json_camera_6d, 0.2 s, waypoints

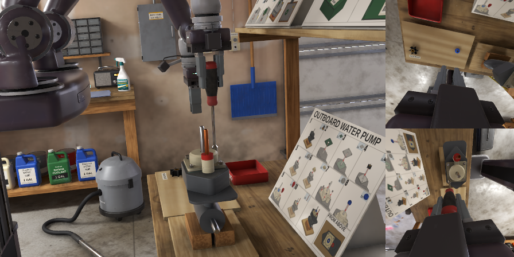R 43 -109 1066, 7 97 23, -96 12 -24, 30. L 9 -59 1327, 7 97 23, 14 22 -97, 19. Base. Camera 533, -7 -97 -23
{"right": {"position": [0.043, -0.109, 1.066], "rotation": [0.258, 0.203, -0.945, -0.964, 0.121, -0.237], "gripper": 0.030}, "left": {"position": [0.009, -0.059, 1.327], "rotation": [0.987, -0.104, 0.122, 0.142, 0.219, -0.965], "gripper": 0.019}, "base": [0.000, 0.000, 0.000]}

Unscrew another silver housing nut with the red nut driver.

{"right": {"position": [0.043, -0.109, 1.066], "rotation": [0.939, 0.022, -0.342, -0.337, 0.234, -0.912], "gripper": 0.000}, "left": {"position": [0.009, -0.059, 1.328], "rotation": [0.987, -0.103, 0.120, 0.140, 0.218, -0.966], "gripper": 0.019}, "base": [0.000, 0.000, 0.000]}
